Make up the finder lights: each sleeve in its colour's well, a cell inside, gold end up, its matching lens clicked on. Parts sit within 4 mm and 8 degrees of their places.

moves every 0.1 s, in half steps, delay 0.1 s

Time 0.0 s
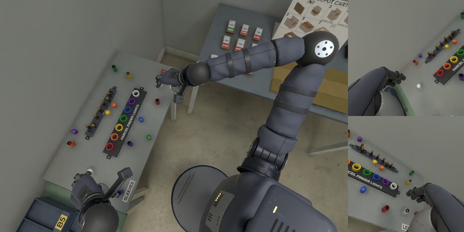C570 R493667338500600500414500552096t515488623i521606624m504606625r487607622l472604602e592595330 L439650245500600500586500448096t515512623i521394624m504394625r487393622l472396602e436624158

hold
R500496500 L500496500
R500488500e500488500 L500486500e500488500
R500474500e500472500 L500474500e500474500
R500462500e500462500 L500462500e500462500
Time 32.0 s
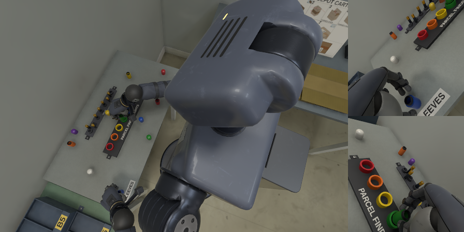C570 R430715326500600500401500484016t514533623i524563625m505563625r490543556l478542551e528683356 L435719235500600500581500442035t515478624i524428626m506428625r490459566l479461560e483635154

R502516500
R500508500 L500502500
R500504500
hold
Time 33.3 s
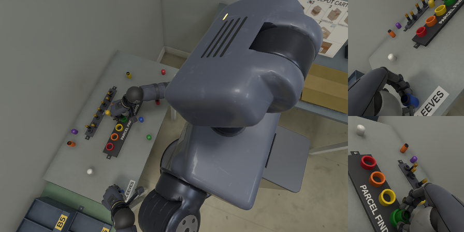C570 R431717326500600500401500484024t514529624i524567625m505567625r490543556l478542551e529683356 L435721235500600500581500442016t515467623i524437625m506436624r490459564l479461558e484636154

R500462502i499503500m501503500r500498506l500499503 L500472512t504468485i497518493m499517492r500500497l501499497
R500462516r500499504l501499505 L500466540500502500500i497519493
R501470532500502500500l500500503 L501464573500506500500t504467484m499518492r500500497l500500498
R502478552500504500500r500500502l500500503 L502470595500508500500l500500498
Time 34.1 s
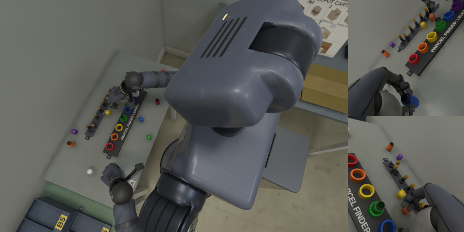C570 R431707343500600500401500490035t514522624i523571625m506572625r490540564l478540558e530679365 L435711263500600500576500435015t515467623i524437625m507436625r490459558l479460553e475661172

R502502579500510500500r500500502l500499501 L503486611500512500500t503472487
R502502577500510500500l500499501 L503486611500514500500
R504502578500510500500 L501486609502514500500t503473488i498516494m501514494r500499499l500499500
R504500578500510500500 L501486609502512500500
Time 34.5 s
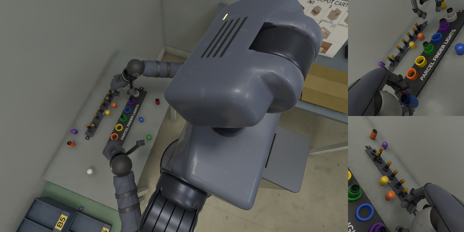C570 R431707362500600500400500498035t514522624i523571625m506572625r490540566l478539559e533677372 L435707290500600500568500427015t515467623i523437625m505437624r490458556l478459551e469675195

R504500576500510500500 L503486609500512500500
R504502576500510500500 L503486609500512500500t503473489e466518608
R502502579500510500500 L501488609502512500500
R502506579500510500500 L501490609502510500500
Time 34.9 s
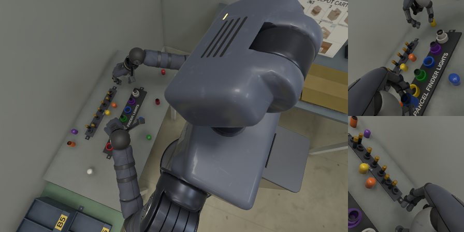C570 R432707377500600499400500505035t514522624i523571625m506572625r490540566l478539559e534673377 L435705311500600500562500422015t515467623i524437625m506436625r490457556l478458551e461680219

R503510572502508500500 L502494607500510500500
R503514562502506500500 L503508599500508500500
R501518548 L503522583502506502500
R500518528 L502530550t503474489i497514495m500513494
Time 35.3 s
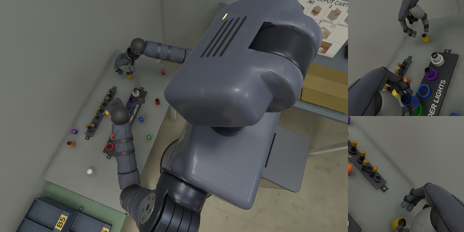C570 R432710392500600500400500510035t514522624i523571625m506572625r490540566l478539559e534671381 L435705334500600499557499418015t515467624i524438625m506436625r490457556l478458551e459679239

R502514510 L501530520
R502508500 L500518502502500500500
L500506498t503473489i498515495m499514494
R500500500
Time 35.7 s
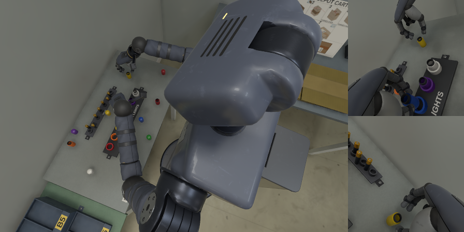C570 R432713394500600500400500510035t514522624i523571625m506572625r490540566l478539559e534671381 L435710339500600500556500417016t515468624i523437625m506436625r490457556l478458551e460680241

hold
L500502500
R500508500 L500510500
R500516498 L502518498
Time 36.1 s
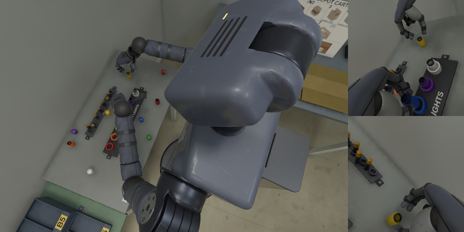C570 R432713394500600500400500510035t514522624i523571625m506572625r490540566l478539559e534671380 L435711339500600500556500417015t515467624i524437625m506436625r490457556l478458551e460680240

R500526498 L502518500
R500530500 L500516500t502474490
R500526500 L500518500
R500518500 L500520498
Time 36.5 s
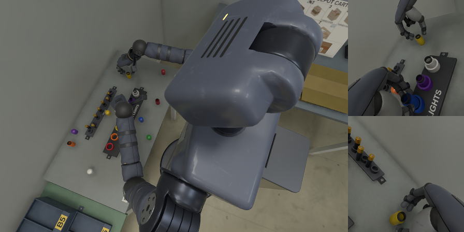C570 R432719394500600500401500510035t514522624i523571625m506572625r490540566l478539559e534672379 L435715339500600500556500417015t515468624i524438625m506437625r490457556l478458551e461680240

R500510498 L500516498
R500504498 L500510498t503475490i498513495m500513494
Lm500512494
hold
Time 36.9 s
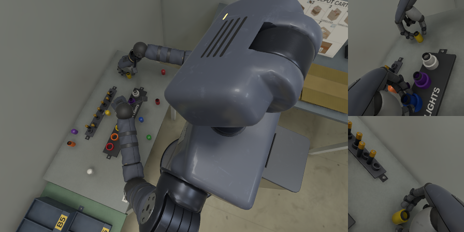C570 R432720394500600500400500510035t514522624i523571625m506572625r490540566l478539559e534672379 L435718339500600500556500417015t514468624i524438625m506437625r490457556l478458551e462681239

hold
Rt501507500i500492500m500492500 L500500500t502487496i498506498m499507498
R500500500t501511500i500489500m500488500 L500502500t500501500i499500500m500501500
Rt500510501i500493500m500493500 Lt500501500i500499500m500499500
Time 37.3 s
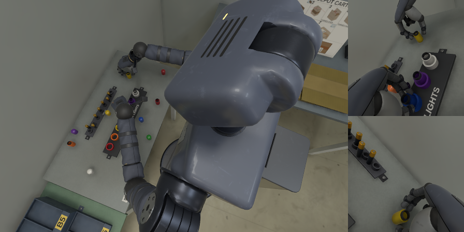C570 R432720394500600500400500510028t515525624i524567625m506568625r490540566l478539559e534672379 L435718339500600500556500417016t514468624i524438625m506436625r490457556l478458551e462681239

Rt500502501i500495500m500495500 L502498500t500502500i501498500m501497500
Rt501505498i499497499m500497498 L502490500t500503500i501496500m500496500
Rt503521492i498489496m499489495r500501498l501500498 L500478500t500508500i500492500m500492500r500501502l500501501
Rt504535484i498484493m499484492r500500497 L496462499i499493500m500494500r500503503l500500503
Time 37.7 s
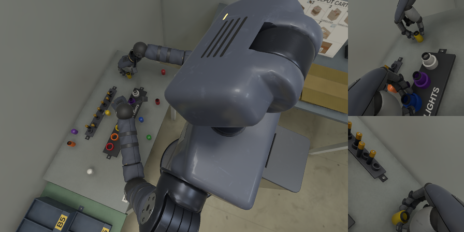C570 R432720394500600500400500510018t515529624i523562625m506562625r490540566l479539559e534672379 L435716339500600500556500417027t514474624i525433625m506431625r490458556l478458551e462681240

R500498498t504535483i498483493m499484492r500500497l501500497 L487454492t501505500m500497500r500502506l500501503
R499486496t504535483i497482492m499483491r500500497 L466460477500498500500r500501504l501502506
R500472486t505536483i496479492m499480491r500500497l501500497 L444472464r500500503
R496462458500498500500t505535483i496479492r500500497 L428486452500496498500r500500502l500500503
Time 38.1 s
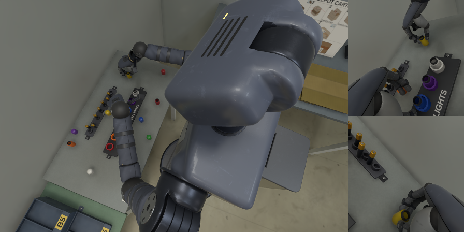C570 R432719394500600500401500510015t515532623i524562625m504562625r490540562l479539556e534672379 L430708335500600500557501418035t515478624i524428625m506428625r490460561l478460556e457679237

R493458426500496500500t505533484i497480492m502482492r500500497l500500498 L421494449500494498500r500500502l500500502
R491464404500494500500t504531486i497482493m503486493r500501497l500500498 L419498446500494500500r500500502e465482459
R490474394500492500500t503527489i497484494m502487494l500500498 L419500446500494500500r500500502
R489480390500488500500t502524491i496486495m499488494r500501498l500501498 L419502446500492500500r500500502
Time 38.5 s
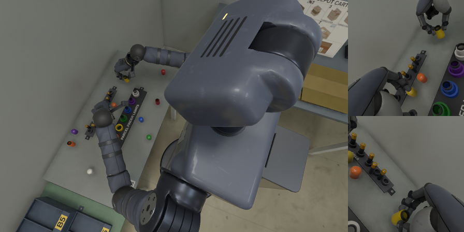C570 R430711377500600500400500507015t515532623i526561625m506561625r490540558l479539553e533675374 L413707324500600500560500420035t515479624i524428625m506428625r490460564l478461559e450675228

R489482390500488500500t502521493i496488496m500489495 L419502448500492500500r500500502
R489484390498488500500t502519494i497489496m500491496r499501499 L417500448500494502500
R489484388498486500500t502518494r499501499l500501499 L417500446500494502500
R489482388500486500500t502518494m500492496 L419502446500492500500
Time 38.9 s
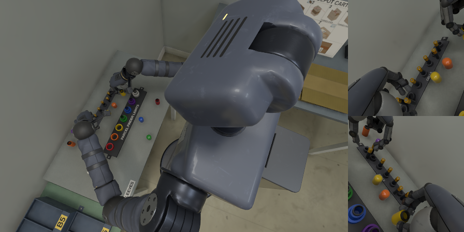C570 R428707353500600500400499497016t515530624i524562625m506561625r490541557l479540552e528679366 L396707312500600500564500423035t515479624i524428625m506428625r490460566l478461559e445671221

R489482390500488500500t502519493m500491496r500501499l500501499 L419502448500492500500
R489484390500490500500t503523492i497488496m500490495r500502499 L419502448500494500500
R489492390500490498500t503526490i497486495m500488494e460498476 L421504447500494500500
R489508401498492500500t503528489i497485495m500487494e462488502 L428512450
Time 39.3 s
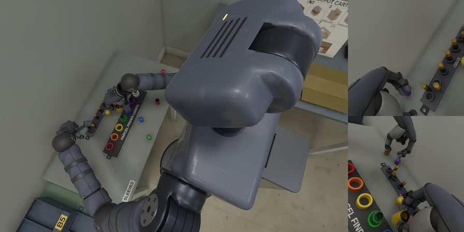C570 R427703329500600500401500489016t515530624i524562625m506561625r490543556l478541551e521680358 L378708300500600501568500426035t515479624i524428625m506428625r490460566l478461559e441666217

R492526420498494500500i497484494e475494494 L437518459498496500500
R497534452e491504483 L460520474
R499530478500498500500 L482520489
R501518494t503526490i498485495 L495512497500500502500
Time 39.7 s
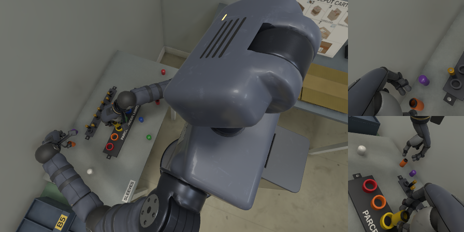C570 R425709314500600500401500485016t515531624i523562625m506561625r490543556l478541551e518680356 L367712292501600500570499428035t515479624i524428625m506428625r490460566l478461559e438665217

R502506500t503525490i498486495m500488495 L500504500
hold
Rt503523491i498487495m500489495 L500500500
R500502500t503522492m499489495 L500500500
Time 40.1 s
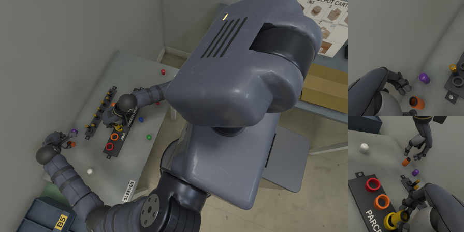C570 R425710314500600500401500485016t515531624i524562625m507561625r490543556l478541551e518680356 L367713292500600500569500428035t515479624i524428625m506428625r490460566l478461559e439665217

R500510500m499490495 L500508502
R498518502i497488496 L500518502
R498520502 L500526502
R500518500 L500530500
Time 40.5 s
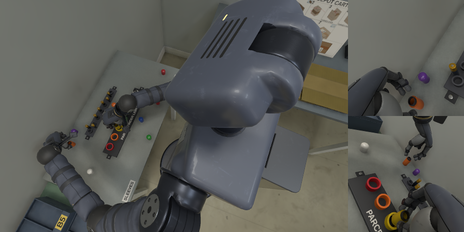C570 R425713314500600500401500485016t515531624i524562625m506561625r490543556l478541551e519680355 L366715292500600500570500428035t515479624i524428625m506428625r490460566l478461559e439665218

R502518500t503523492i497486495m500489495 L500526500
R502518500 L500516500
R500516500 L502508500
R500510500
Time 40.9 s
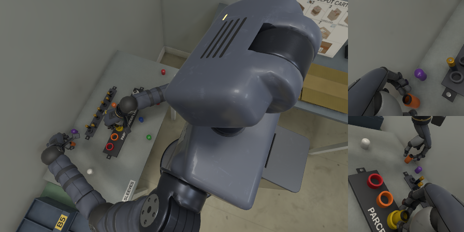C570 R425717314500600500401500485016t515530624i524562625m506561625r490543556l478541551e520681355 L366720292500600500569500428035t515479624i524428625m506428625r490460566l478461559e440666219

L500500500
hold
hold
hold
R500502500t501512497i499493498m500495498
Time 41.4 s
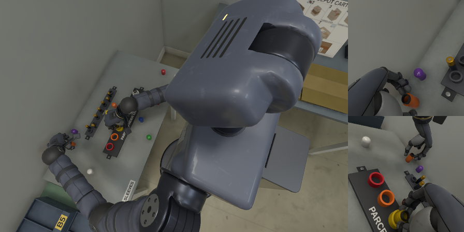C570 R425718314500600500401500485016t515530624i524562625m506561625r490543556l478541551e520681355 L366720292500600500570500428035t515479624i524428625m506428625r490460566l478461559e440666219

Rt500501500i500499500m500499500
Rt500499500i500502500m500502500
R500500500t500498500i500503500m500503500
R500488500t500497500i500504500m500504500
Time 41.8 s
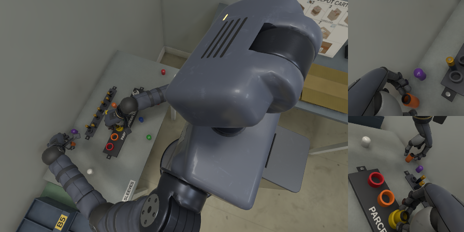C570 R425718314500600500401500485021t515528624i524564626m506563625r490543556l478541551e520681355 L366720292500600500570500428035t515479624i524428625m506428625r490460566l478461559e440666219

R498472502t500493500i500509500m500509500r500499502l500499501
R493458507t500494500i500507500r500496504l501498505
R482452517500502500500r500499505l500499504
R459458539500504500500t500499500r500499503l500499503
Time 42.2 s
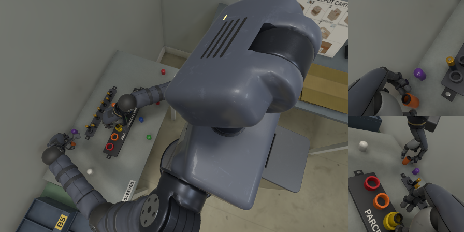C570 R423710315500600500401500485035t515522624i524572626m506571625r490541560l478540554e517680356 L367720292500600500570500428035t515479624i524428625m506428625r490460566l478461559e440666219

R438472558500506500500r500501504l501499504
R425486568500506500500l501499504
R422494573500508500500r500501503l501500504
R426502570500508500500r500500502l500500502
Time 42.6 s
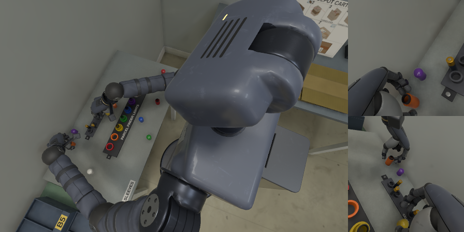C570 R408706329500600500401500490036t515522624i524572626m506572625r490542564l479539559e506673359 L366720292500600500570500428035t515479624i524428625m506428625r490460566l478461559e440666219

R436510560500506500500
R458518541500504502500r500499501
R477522522r500499501
R491514509
